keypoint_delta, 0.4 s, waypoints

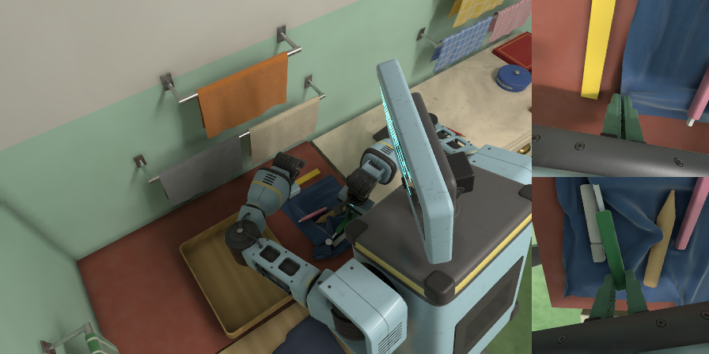R 260 1172 616, 0 100 0, -75 0 66, 15. L 34 1188 698, 0 100 0, 54 -1 -84, 2. Base. Camera 1220, -3 83 55, 100 3 0

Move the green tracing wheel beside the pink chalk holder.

R506498495494500504505500495 L500500500502500496497500504 B500500500
